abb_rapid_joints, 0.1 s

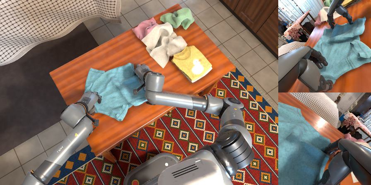R joints 21 43 -40 119 15 -82 60, 555 -162 777, 1 0 -100, 99 -11 1, 90, tips 18 -7 122, 28 94 126, 6 105 125, -18 105 121. L joints 52 69 -66 123 58 -47 28, 532 99 808, 0 0 -100, -70 71 0, 42, tips 17 -19 123, 26 -75 125, 6 -78 124, -15 -76 121. Torso joints 542. Base. Camera 143 74 1834, 32 -17 -93, -50 -87 -1
T_ROB_R: MoveAbsJ [21.4,42.9,-39.7,118.5,14.6,-82.2,60.5], vmax, fine, tool0;
T_ROB_R: g_MoveTo 89.7;
T_ROB_R: Set_thumb [17.7,-6.8,122.2];
T_ROB_R: Set_index [27.8,93.6,126.1];
T_ROB_R: Set_middle [5.6,105.2,124.6];
T_ROB_R: Set_ring [-17.8,105.4,121.3];
T_ROB_L: MoveAbsJ [51.9,68.8,-66.1,123.5,57.7,-46.7,27.7], vmax, fine, tool0;
T_ROB_L: g_MoveTo 41.5;
T_ROB_L: Set_thumb [16.8,-18.5,123.2];
T_ROB_L: Set_index [26.1,-75.4,124.5];
T_ROB_L: Set_middle [5.6,-77.7,124.4];
T_ROB_L: Set_ring [-15.2,-75.9,121.0];
Set_torso [542.0];
Set_base [0.0,0.0,0.0];

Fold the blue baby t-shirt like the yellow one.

T_ROB_R: MoveAbsJ [21.5,42.7,-39.9,117.9,15.2,-82.3,60.2], vmax, fine, tool0;
T_ROB_R: g_MoveTo 88.9;
T_ROB_R: Set_thumb [18.1,-6.7,122.2];
T_ROB_R: Set_index [27.7,91.9,126.7];
T_ROB_R: Set_middle [5.6,105.5,124.3];
T_ROB_R: Set_ring [-17.7,105.4,121.4];
T_ROB_L: MoveAbsJ [51.3,68.3,-66.2,125.1,56.0,-47.2,29.5], vmax, fine, tool0;
T_ROB_L: g_MoveTo 34.6;
T_ROB_L: Set_thumb [16.9,-21.5,123.3];
T_ROB_L: Set_index [26.1,-71.0,124.6];
T_ROB_L: Set_middle [5.6,-72.7,124.4];
T_ROB_L: Set_ring [-15.2,-71.5,121.0];
